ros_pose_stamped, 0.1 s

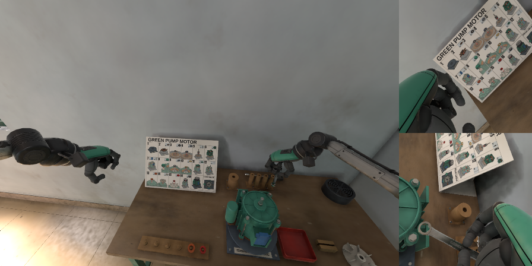R 539 -265 269, -8 -9 -99, 54 83 -12, 0, tips 18 34 106, 19 54 108, 7 45 62, -11 41 101, -22 42 51. L 388 349 371, 0 0 -100, -98 21 0, 15, tips 17 -26 106, 18 -68 108, 6 -44 74, -10 -40 66, -21 -39 59. Base. Camera 90 10 755, 83 9 -55, 11 -99 0
right_pose: {position: {x: 0.5393, y: -0.2651, z: 0.2689}, orientation: {x: -0.286, y: -0.956, z: 0.055, w: 0.024}}
right_gripper: {position: 0.0001}
right_thumb: {thumb_x: 0.0176, thumb_y: 0.0345, thumb_z: 0.1064}
right_index: {index_x: 0.0188, index_y: 0.0544, index_z: 0.1077}
right_middle: {middle_x: 0.0066, middle_y: 0.0448, middle_z: 0.0623}
right_ring: {ring_x: -0.0110, ring_y: 0.0415, ring_z: 0.1011}
right_little: {little_x: -0.0215, little_y: 0.0417, little_z: 0.0513}
left_pose: {position: {x: 0.3880, y: 0.3495, z: 0.3707}, orientation: {x: -0.627, y: 0.779, z: -0.002, w: 0.000}}
left_gripper: {position: 0.0147}
left_thumb: {thumb_x: 0.0173, thumb_y: -0.0260, thumb_z: 0.1063}
left_index: {index_x: 0.0176, index_y: -0.0679, index_z: 0.1080}
left_middle: {middle_x: 0.0064, middle_y: -0.0435, middle_z: 0.0739}
left_ring: {ring_x: -0.0097, ring_y: -0.0404, ring_z: 0.0663}
left_little: {little_x: -0.0209, little_y: -0.0395, little_z: 0.0593}
base: {forward: 0.0000, left: 0.0000, turn_left: 0.000}

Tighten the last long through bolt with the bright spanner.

right_pose: {position: {x: 0.5455, y: -0.2748, z: 0.2433}, orientation: {x: -0.318, y: -0.946, z: 0.058, w: 0.025}}
right_gripper: {position: 0.0000}
right_thumb: {thumb_x: 0.0180, thumb_y: 0.0393, thumb_z: 0.1039}
right_index: {index_x: 0.0199, index_y: 0.0507, index_z: 0.1064}
right_middle: {middle_x: 0.0067, middle_y: 0.0450, middle_z: 0.0625}
right_ring: {ring_x: -0.0112, ring_y: 0.0414, ring_z: 0.1012}
right_little: {little_x: -0.0213, little_y: 0.0412, little_z: 0.0516}
left_gripper: {position: 0.0148}
left_thumb: {thumb_x: 0.0173, thumb_y: -0.0256, thumb_z: 0.1071}
left_middle: {middle_x: 0.0061, middle_y: -0.0435, middle_z: 0.0738}
left_ring: {ring_x: -0.0097, ring_y: -0.0403, ring_z: 0.0659}
left_little: {little_x: -0.0206, little_y: -0.0395, little_z: 0.0595}
base: {forward: -0.0001, left: 0.0002, turn_left: 0.000}
